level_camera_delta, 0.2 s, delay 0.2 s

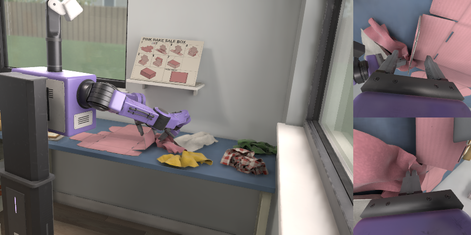R -51 593 1749, -57 75 33, -77 -63 9, 3. L -122 536 1667, 32 92 21, -93 26 27, 70. Base. Camera 629, 2 25 97, 100 -7 0

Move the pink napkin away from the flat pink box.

R500500500500500500498 L444468528490502514514 B500500500
